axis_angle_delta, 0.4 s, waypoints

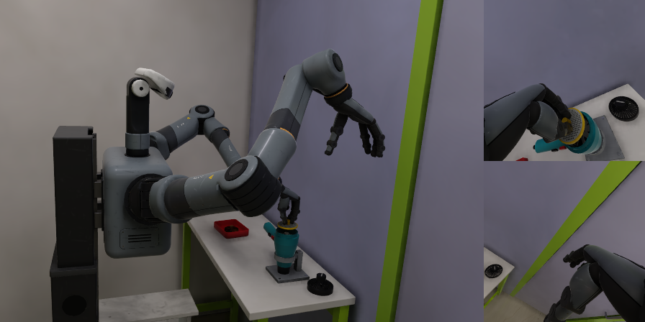R 540 -276 524, 0 0 -100, 100 0 0, 96, tips 17 -13 122, 29 106 123, 6 107 125, -18 107 121. L 559 86 206, 5 2 -100, -95 -30 -5, 5, tips 17 -36 124, 25 -59 125, 6 -57 125, -14 -43 56. Base. Camera -50 -1192 717, 31 92 -22, 95 -31 6

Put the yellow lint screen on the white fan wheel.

right position: 0.0 0.0 0.0; thumb: 0.0 0.0 0.0
left position: 0.0 -0.1 -1.0; rotation: 0.30 -0.87 -0.38 0.2; gripper: 0.0; thumb: 0.1 -1.0 -0.3; index: 0.0 0.5 -0.2; middle: 0.0 0.4 -0.2; ring: 0.0 0.0 0.0
base: 0.0 0.0 0.0
